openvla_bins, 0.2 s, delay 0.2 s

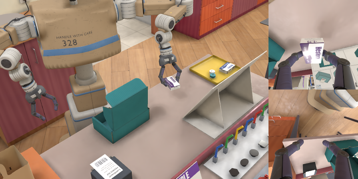R -391 107 1448, 38 76 52, 69 -61 39, 54, tips 0 -36 146, 0 35 147. L 190 -37 1606, 20 95 26, 92 -27 29, 46, tips 0 30 146, 0 -32 146. Base. Camera 1846, -5 -80 -60

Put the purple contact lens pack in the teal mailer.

128 128 128 128 128 128 110 128 128 128 128 128 128 84 129 126 127 120 123 63 128 128 128 128 128 128 128 128 128
